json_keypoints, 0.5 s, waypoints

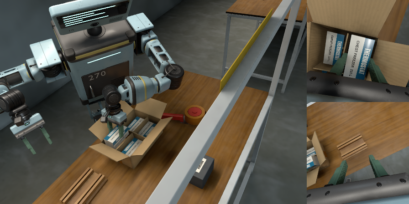R 441 -387 253, 49 14 -86, 27 -96 0, 58. L 404 -86 121, 9 -15 -98, -86 -50 0, 55. Base. Camera 1227 -211 967, -71 29 -65, 45 89 -10
{"right": {"points": [382.7, -403.1, 357.0, 430.6, -349.3, 253.5, 451.4, -424.0, 253.4]}, "left": {"points": [393.2, -68.6, 239.7, 371.6, -105.0, 121.4, 436.1, -67.6, 121.6]}, "base": [0.0, 0.0, 0.000]}

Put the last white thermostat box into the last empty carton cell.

{"right": {"points": [382.6, -403.0, 357.2, 430.5, -349.2, 253.7, 451.4, -424.0, 253.5]}, "left": {"points": [395.6, -67.3, 204.5, 375.9, -102.8, 86.2, 436.9, -67.4, 86.4]}, "base": [0.1, -0.1, 0.000]}
